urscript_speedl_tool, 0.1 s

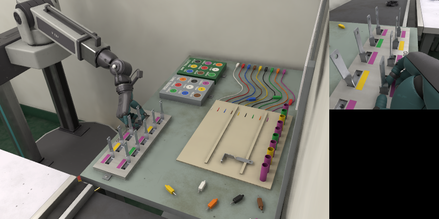R -140 704 913, 57 79 -22, -50 12 -86, 4, tips 18 30 104, 18 65 105, 7 34 80, -9 30 73, -18 31 65. Base. Camera 1517, -4 57 82, 100 7 0

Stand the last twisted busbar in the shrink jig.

speedl(in_tool([0.002, -0.001, -0.037, 0.00, 0.00, 0.00]), a=5)
rq_move(245)
set_thumb([0.000, 0.000, 0.000])
set_index([0.000, 0.000, 0.000])
set_middle([0.000, 0.003, 0.017])
set_ring([0.002, 0.008, 0.023])
set_little([-0.001, 0.001, 0.010])
set_base([0.000, 0.000, 0.00])
